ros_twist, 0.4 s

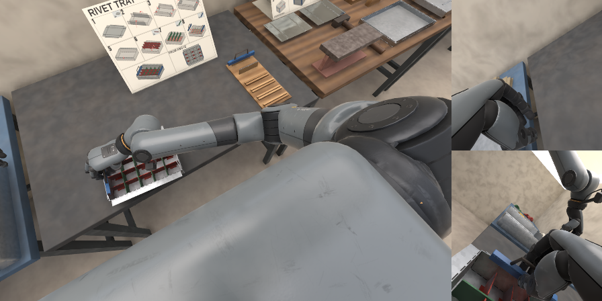R 457 201 870, 11 45 -89, 9 89 45, 4, tips 16 37 123, 24 57 124, 6 58 124, -13 42 57. L 597 414 949, 0 0 -100, -96 -28 0, 12, tips 16 -32 123, 25 -61 125, 6 -61 125, -13 -40 67. Base. Camera 103 -30 1457, 36 -21 -91, -50 -87 0

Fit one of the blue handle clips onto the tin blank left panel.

right_twist: {linear: {x: 0.002, y: 0.023, z: 0.009}, angular: {x: -0.72, y: 0.06, z: -0.01}}
right_gripper: {position: 0.000}
right_thumb: {thumb_x: 0.000, thumb_y: 0.000, thumb_z: 0.000}
right_index: {index_x: 0.000, index_y: 0.000, index_z: 0.000}
right_middle: {middle_x: 0.000, middle_y: 0.000, middle_z: 0.000}
right_ring: {ring_x: 0.000, ring_y: 0.000, ring_z: 0.000}
left_twist: {linear: {x: 0.000, y: 0.000, z: 0.000}, angular: {x: 0.00, y: 0.00, z: 0.00}}
left_gripper: {position: 0.012}
left_thumb: {thumb_x: 0.000, thumb_y: 0.000, thumb_z: 0.000}
left_index: {index_x: 0.000, index_y: 0.000, index_z: 0.000}
left_middle: {middle_x: 0.000, middle_y: 0.000, middle_z: 0.000}
left_ring: {ring_x: 0.000, ring_y: 0.000, ring_z: 0.000}
cmd_vel: {linear: {x: 0.000, y: 0.000}, angular: {z: 0.000}}
